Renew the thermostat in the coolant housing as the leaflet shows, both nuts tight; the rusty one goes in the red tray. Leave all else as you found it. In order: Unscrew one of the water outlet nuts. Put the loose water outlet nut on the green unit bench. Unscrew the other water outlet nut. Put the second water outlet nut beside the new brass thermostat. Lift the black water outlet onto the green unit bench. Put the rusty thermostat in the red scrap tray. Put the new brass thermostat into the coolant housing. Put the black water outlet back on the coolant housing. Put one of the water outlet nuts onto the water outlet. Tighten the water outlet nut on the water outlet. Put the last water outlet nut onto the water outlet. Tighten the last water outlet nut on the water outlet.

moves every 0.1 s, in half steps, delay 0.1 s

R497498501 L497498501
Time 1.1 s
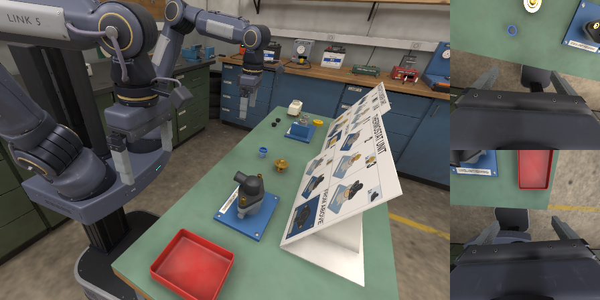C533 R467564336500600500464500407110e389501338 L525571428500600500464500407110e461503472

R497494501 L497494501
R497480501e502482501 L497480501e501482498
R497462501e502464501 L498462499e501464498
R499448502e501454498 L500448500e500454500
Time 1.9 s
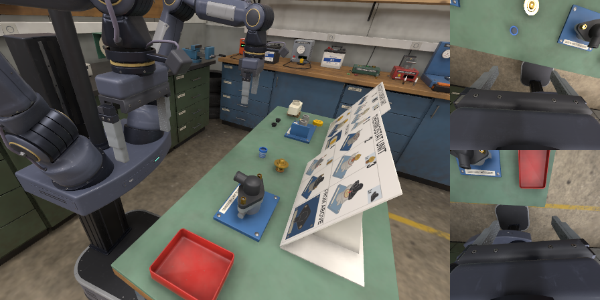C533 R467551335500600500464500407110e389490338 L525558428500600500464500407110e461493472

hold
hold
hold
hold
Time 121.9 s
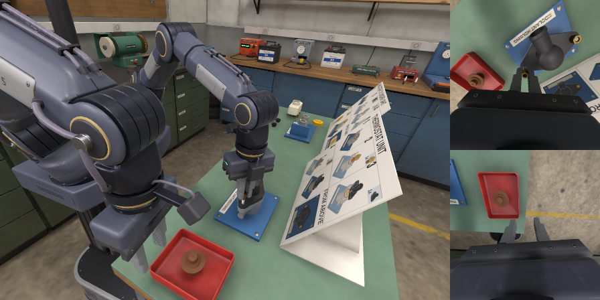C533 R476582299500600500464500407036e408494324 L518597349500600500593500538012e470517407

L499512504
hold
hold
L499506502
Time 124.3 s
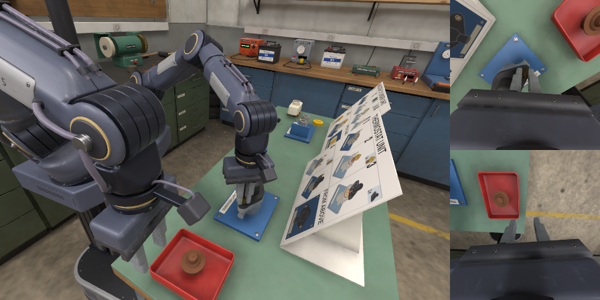C533 R476582299500600500464500407036e408494324 L518602349500600500401500488012e486523418

L500502504500612500500
L500502504500612500500
L500502504500614500500
L500502504500614500500
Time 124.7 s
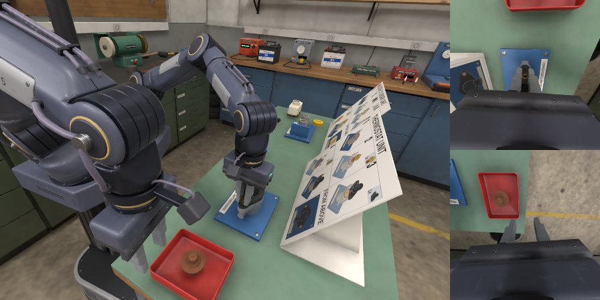C533 R476582299500600500464500407036e408494324 L518602349500600500422500563012e489526420

L500502504500612500500
L500502504500614500500
L500502504500612500500
L500502504500610500500
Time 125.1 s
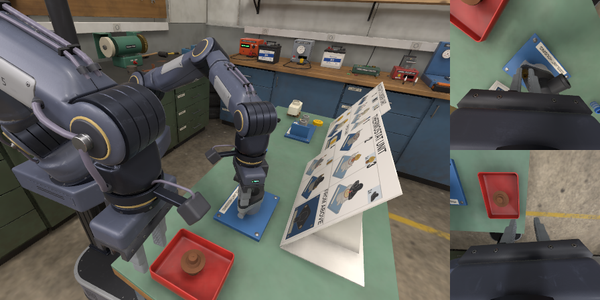C533 R476582299500600500464500407036e408494324 L518602349499600500492500600012e491528421

L500502504498610499500e519520507
L500502504498612499500
L500502504500606500510
L500502504500568500509
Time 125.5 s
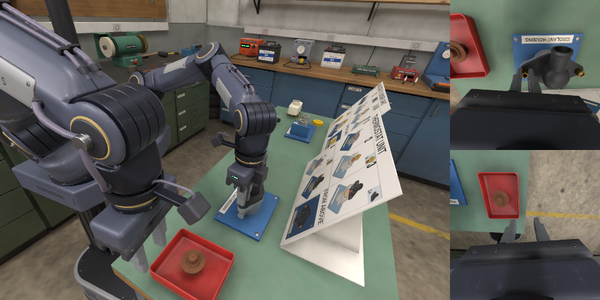C533 R476582299500600500464500407036e408494324 L518602349500600500565500576012e494531423

hold
hold
hold
L499500502
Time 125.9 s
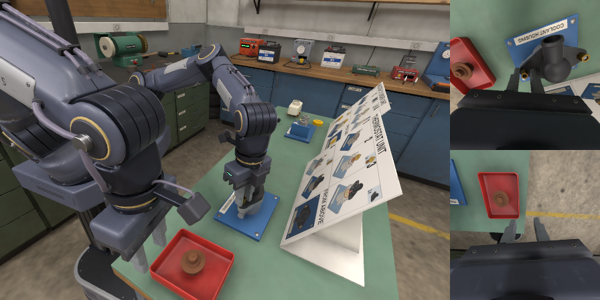C533 R476582299500600500464500407036e408494324 L518602349500600500579500561021e494532423

L499498502500494500500
L497498501500454500500
L499498502500412500500
L499496502498388499500
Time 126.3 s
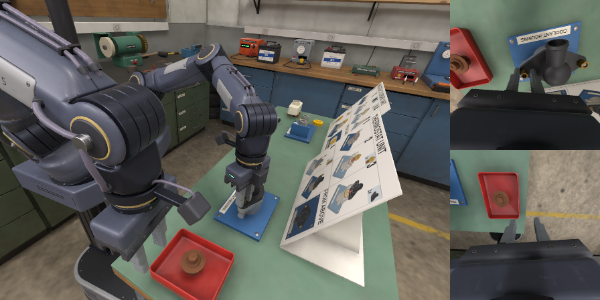C533 R476582299500600500464500407036e408494324 L518602349499600500564500577021e494532423

L499496504500386500500
L497498503500382500500
L499498502500384500500e492492493
L499498502500384500500
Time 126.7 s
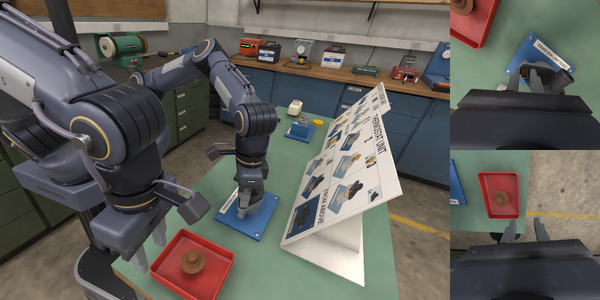C533 R476582299500600500464500407036e408494324 L518602349500600500487500599021e492528421

L499498502500384500500
L497498503500382500500
L499498504500382500500
L499496504500386500500
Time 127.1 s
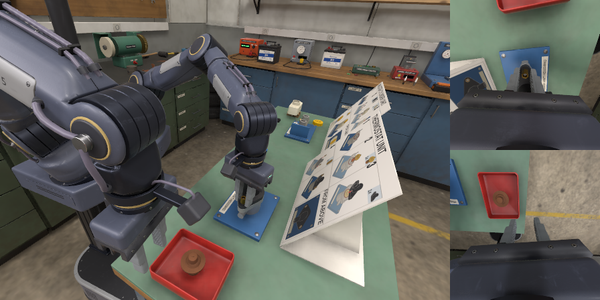C533 R476582299500600500464500407036e408494324 L518602349500600500423500564021e489526420

L499496502500382500500
L497498501500384500500e489496489
L499498502500384500500
L499498504500386500500
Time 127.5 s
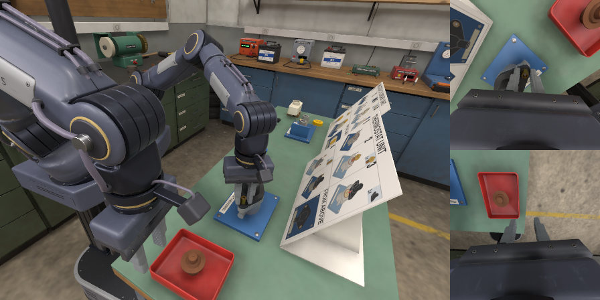C533 R476582299500600500464500407036e408494324 L518602349500600500403500476021e486523418

L499498504500386500500
L499498504500384500500
L499498502500382500500
L499498502500382500500
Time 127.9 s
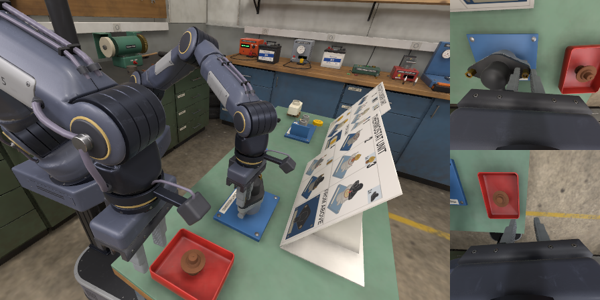C533 R476582299500600500464500407036e408494324 L518602349500600500452500412021e483521416

L499498502500390500500
L499498504500432500500
hold
L499498504498496499500
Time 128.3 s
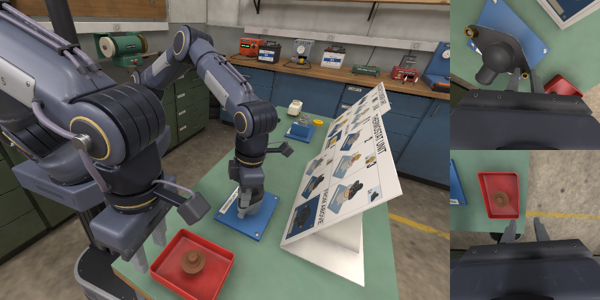C533 R476582299500600500464500407036e408494324 L518602349500600501513501401021e480520413

L499498502498500499479
hold
hold
hold
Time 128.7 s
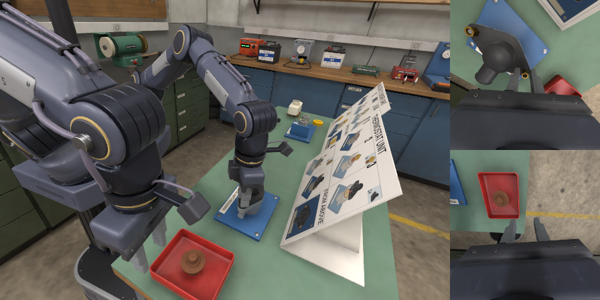C533 R476582299500600500464500407036e408494324 L518602349500600500513500401021e479519413

L499498504
hold
hold
hold
L499498504500546500500
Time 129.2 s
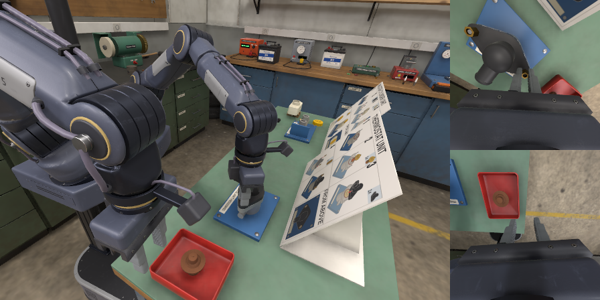C533 R476582299500600500464500407036e408494324 L519602349500600500513500401012e479519413

L499498504500592500500
L499498504500616500500
L499498504500616500500
L499498504500616500500
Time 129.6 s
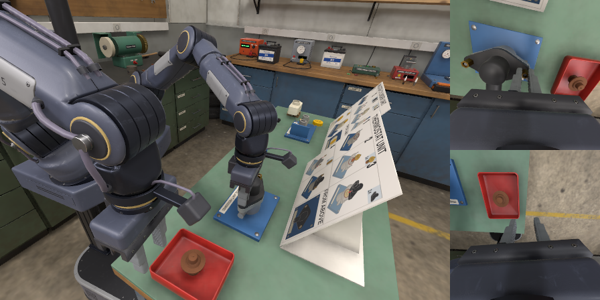C533 R476582299500600500464500407036e408494324 L518602349500600500452500412012e482520415

L499498504500616500500
L499498504500616500500e523518513
L499498504500618500500
L500498504500614500500
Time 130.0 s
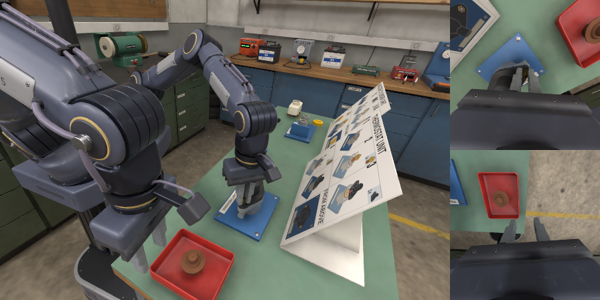C533 R476582299500600500464500407036e408494324 L518602349500600500402500478012e486523418

L500498504500614500500
L500498504500616500500
L500498504500614500500
L500498504500616500500
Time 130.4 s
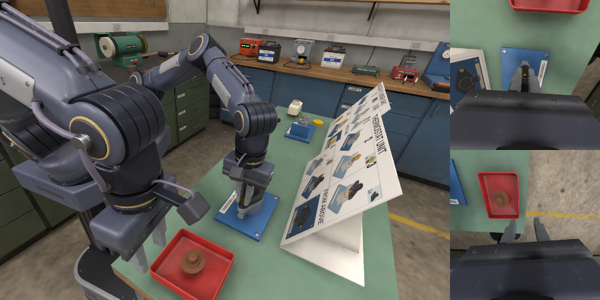C533 R476582299500600500464500407036e408494324 L518602349499600500417500556012e489525419

L500498504498618499500
L500498504498618499500
L500498504500614500500
L500498504500616500500e514520508
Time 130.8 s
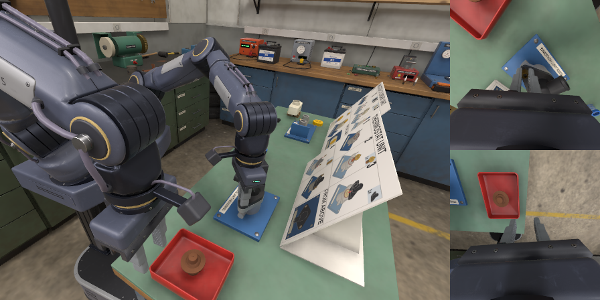C533 R476582299500600500464500407036e408494324 L518602349499600500488500599012e491528421

L500498504498614499500
L501498503498614499500
L501498503498608499510
L501498503500570500509
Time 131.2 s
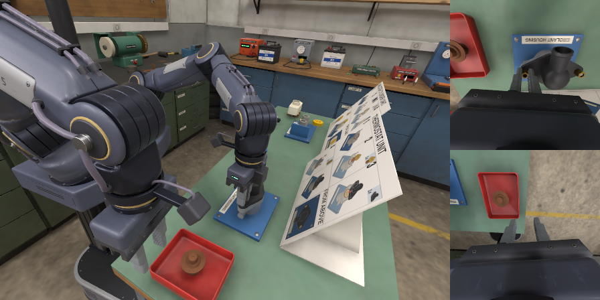C533 R476582299500600500464500407036e408494324 L518602349500600500565500576012e494531423

L501498503500528500500
hold
L497500503498492499500
L497500503498452499500
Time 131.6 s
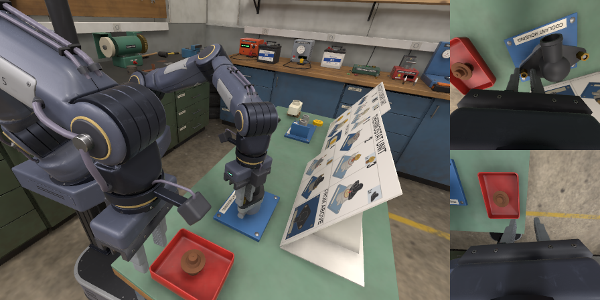C533 R476582299500600500464500407036e408494324 L519602349500600500579500561021e494532423

L499498502500410500500
L499498502500388500500
L497498501500386500500e492494493
L497498503500386500500
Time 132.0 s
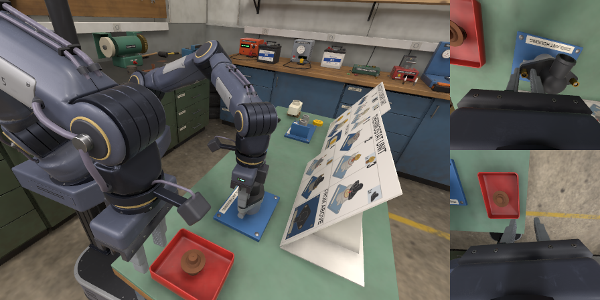C533 R476582299500600500464500407036e408494324 L519602349500600500537500593021e493530422

L499498502500382500500
L499496502500384500500
L499498502500384500500
L499498504500386500500
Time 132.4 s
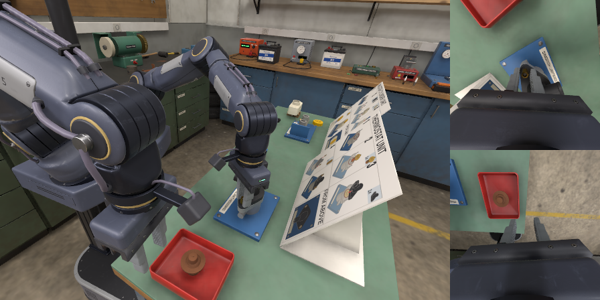C533 R476582299500600500464500407036e408494324 L518602349500600500447500585021e491527421

L499498504500384500500
L497498503500382500500
L499498502500384500500e490494492
L499498502500386500500
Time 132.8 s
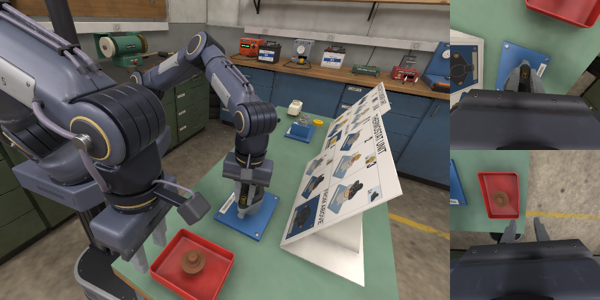C533 R476582299500600500464500407036e408494324 L518602349500600500402500518021e488524419

L499500504500384500500
L499498504500382500500
L499498502500386500500
L499498502500386500500
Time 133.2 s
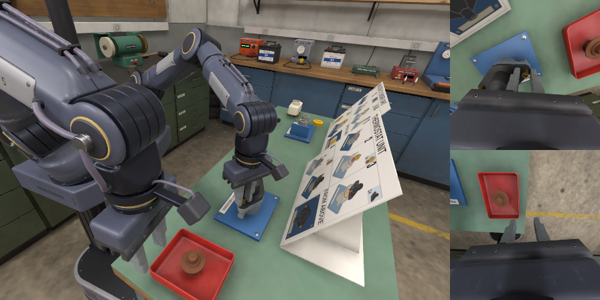C533 R476582299500600500464500407036e408494324 L518602349500600500415500447021e485522417

L497498501500384500500
L499498504500382500500
L499498504500392500500
L499498504500432500500
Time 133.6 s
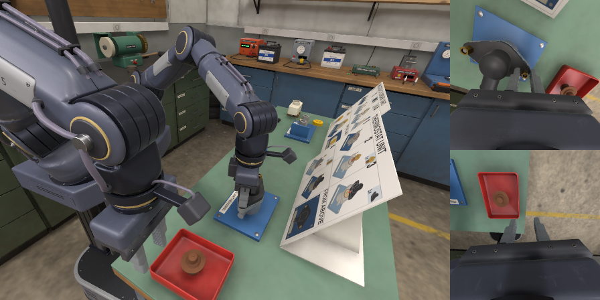C533 R476582299500600500464500407036e408494324 L518602349500600500483500401021e481520414

hold
L499498502498496499500
L499498502498500499479
hold
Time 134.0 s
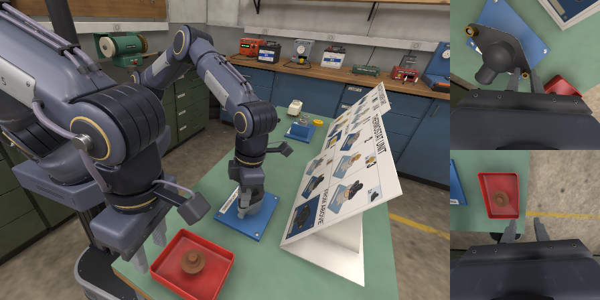C533 R476582299500600500464500407036e408494324 L518602349500600500513500401021e479520413

hold
hold
hold
hold
hold
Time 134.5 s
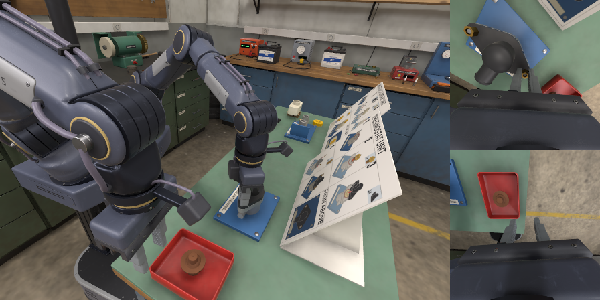C533 R476582299500600500464500407036e408494324 L518602349500600500513500401012e479519413

hold
L499500504500546500500
L499500504500594500500
L499500504500616500500e523516513
L499500504500616500500
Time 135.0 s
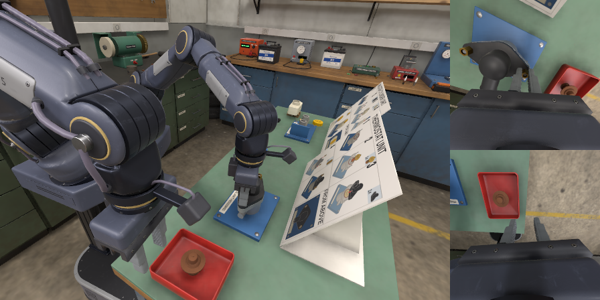C533 R476582299500600500464500407036e408494324 L518602349500600500471500404012e481520414

L499500504500616500500
L499500504500616500500
L499500504500616500500
L500500504500618500500
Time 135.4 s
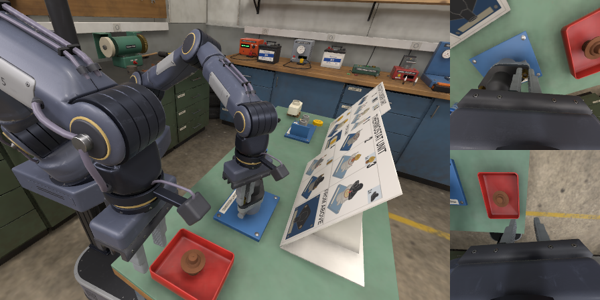C533 R476582299500600500464500407036e408494324 L518602349500600500410500457012e485522417

L500500504500616500500
L500500504500618500500
L500500504500616500500
L500500504500618500500e519518512
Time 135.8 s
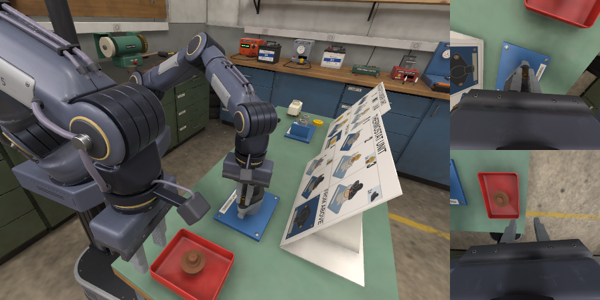C533 R476582299500600500464500407036e408494324 L518602349500600500408499538012e488525419

L500500504498618499500
L500500504498616499500
L500500504500614500500
L500500504500618500500
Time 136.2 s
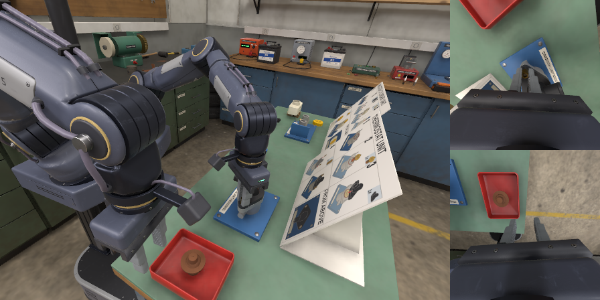C533 R476582299500600500464500407036e408494324 L518602349500600500467500594012e491527421

L500500504500616500500
L500500504500618500500
L500500504500616500500
L500500504498608499510
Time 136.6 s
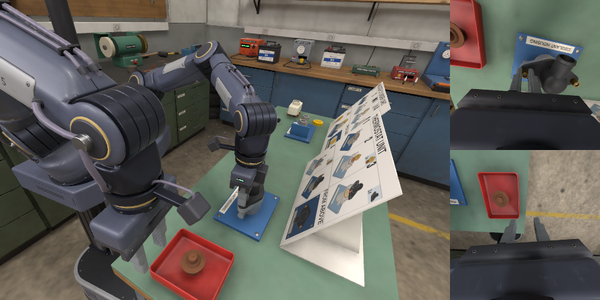C533 R476582299500600500464500407036e408494324 L518602349500600500548500588012e493530422

L501500503498572499509e509514504
hold
hold
hold
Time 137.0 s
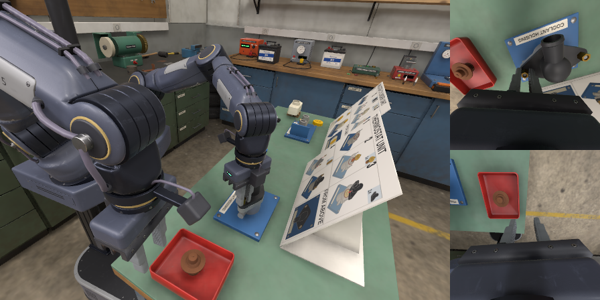C533 R476582299500600500464500407036e408494324 L519602349500600500580500560021e495532423

hold
L497498503500492500500
L497498503500456500500
L499498502500416500500
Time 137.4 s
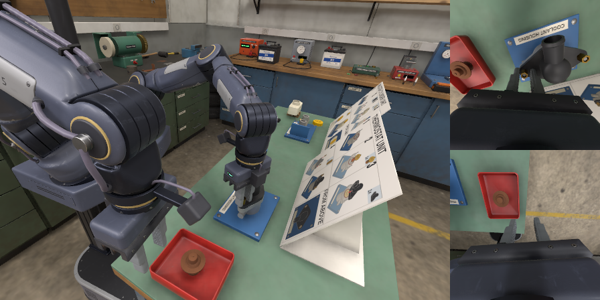C533 R476582299500600500464500407036e408494324 L519602349500600500576500565021e495532423

L499496502500394500500
L499498504500388500500
L497498503500386500500e491492494
L499498502500388500500
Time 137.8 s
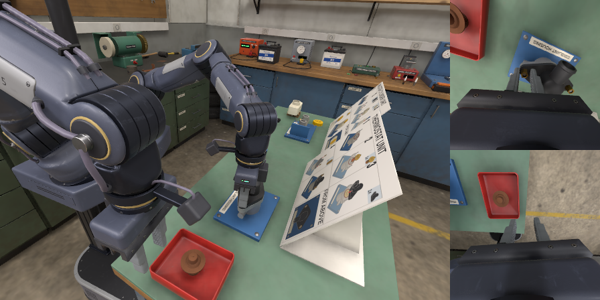C533 R476582299500600500464500407036e408494324 L518602349500600500511500599021e493529422

L499498502500388500500
L499498502500386500500
L497498503500386500500
L499498504500388500500
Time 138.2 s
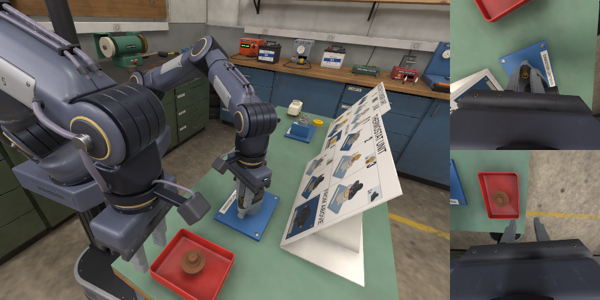C533 R476582299500600500464500407036e408494324 L519602349500600500436500577021e490527421

L499498504500390500500
L499498502500390500500
L499498502500388500500e491496490
L499498502500386500500
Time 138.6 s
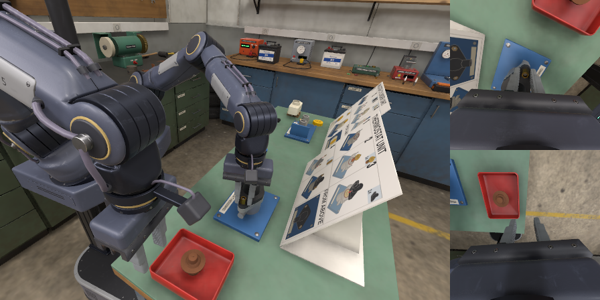C533 R476582299500600500464500407036e408494324 L518602349500600500400500507021e487524419

L499498504500388500500
L499498504500388500500
L497498503500388500500
L499498502500388500500
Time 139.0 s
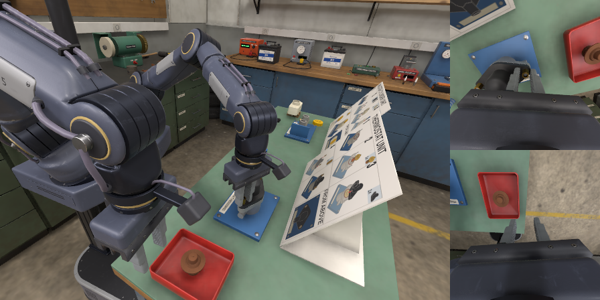C533 R476582299500600500464500407036e408494324 L518602349500600500426500432021e484522417

L499498502500390500500
L499500502500390500500
L499498504500388500500
L499498504500388500500
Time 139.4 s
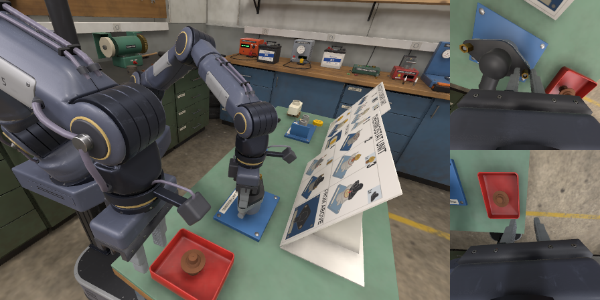C533 R476582299500600500464500407036e408494324 L519602349500600500497500400021e481521414

L499498504498388499500
L497500501498388499500e489498489
L499498502500390500500
L499498504500396500500
